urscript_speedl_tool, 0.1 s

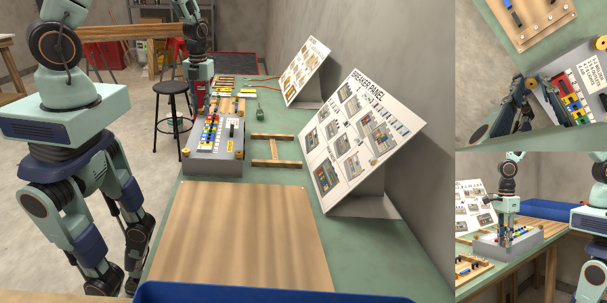R -97 403 961, 2 100 3, 94 0 -34, 35. Base. Camera 486, 1 53 85, 100 -1 0

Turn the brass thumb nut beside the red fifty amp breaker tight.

speedl(in_tool([0.002, -0.004, -0.002, 0.01, -0.02, -0.18]), a=5)
rq_move(189)
set_base([0.000, 0.000, 0.00])
